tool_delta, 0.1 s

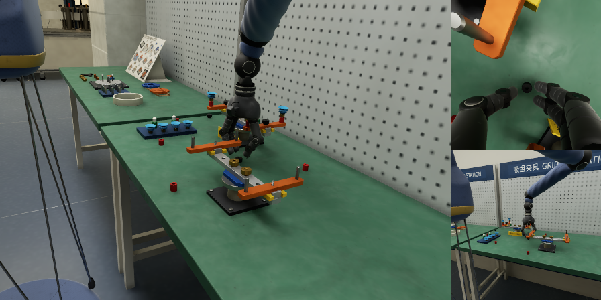R 74 399 988, 0 100 -1, -80 1 60, 29, tips 0 -26 176, 15 25 178, -15 26 178. Base. Camera 446, 2 38 92, 100 -6 0

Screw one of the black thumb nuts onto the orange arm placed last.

R500500517500500500501t500500500i500500500m500500499 B500500500
